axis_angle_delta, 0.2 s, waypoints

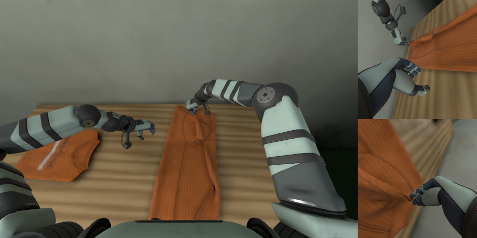R 628 -89 109, 17 -31 -94, 23 94 -27, 0, tips 11 46 100, 18 39 104, 4 31 101, -11 39 102. L 451 148 152, 0 -1 -100, -64 77 -1, 40, tips 12 -13 105, 18 -66 106, 3 -66 105, -11 -66 102. Base. Head 0 52. Camera 131 1 687, 61 0 -79, 0 -100 0

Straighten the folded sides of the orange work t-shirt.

right position: 0.3 1.4 -2.3; rotation: -0.96 -0.27 0.00 1.6; thumb: 0.7 2.5 -1.8; index: -0.3 -2.1 -1.3; middle: 0.1 -0.5 -0.3
left position: 0.0 0.0 0.0; gripper: 4.0; thumb: -0.1 0.0 0.0; index: 0.0 0.0 0.0; middle: 0.0 0.0 0.0; ring: 0.0 0.0 0.0
head: 0.1 0.1
